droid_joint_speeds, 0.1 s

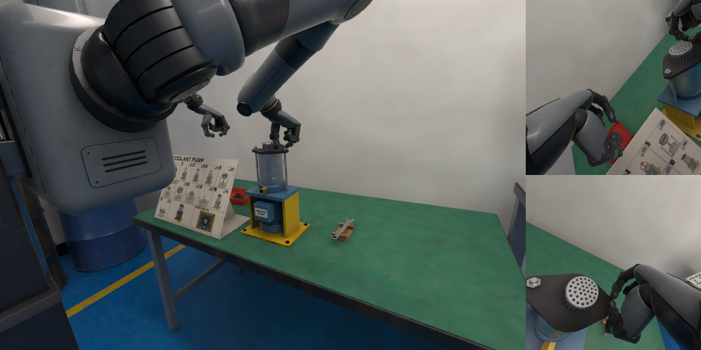R joints 106 52 -106 118 62 -71 111, 579 -51 311, 0 -1 -100, 96 -28 1, 5, tips 16 31 107, 25 59 109, 6 45 63, -14 42 57. L joints 27 77 -20 127 64 -70 37, 551 254 351, 1 0 -100, -97 26 -1, 6, tips 18 -31 108, 25 -62 109, 6 -43 74, -13 -40 67. Torso joints 681. Base. Camera -94 -499 456, 74 61 -27, 62 -78 -8

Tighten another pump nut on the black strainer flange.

[-0.15, 0.51, -0.04, 0.03, -0.09, 1.42, -2.03, 0.95, 0.000, 0.000, 0.000, 0.000, 0.000, 0.000, 0.000, 0.000, 0.000, 0.000, 0.000, 0.000, 0.00, 0.01, 0.01, 0.01, 0.00, -0.01, 0.01, 0.94, 0.000, 0.000, 0.000, 0.000, 0.000, 0.000, 0.000, 0.000, 0.000, 0.000, 0.000, 0.000, -0.002, 0.000, 0.000, 0.00]
